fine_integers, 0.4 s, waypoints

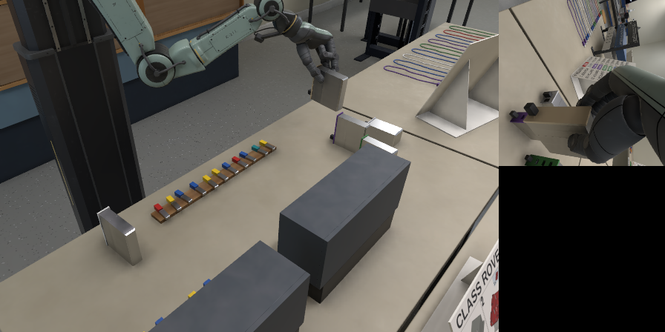R 422 525 239, 58 1 -81, 0 100 1, 21, tips 19 36 148, 30 76 150, 8 77 149, -14 51 68. Base. Camera 1099 -402 754, -59 54 -60, 68 73 0
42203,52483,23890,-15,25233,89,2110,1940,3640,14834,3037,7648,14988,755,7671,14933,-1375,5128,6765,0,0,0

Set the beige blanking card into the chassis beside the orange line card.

49091,39232,23959,-339,25190,49,666,2232,6567,13761,2886,6129,14480,708,6366,14362,-1371,5044,6811,-8,0,1
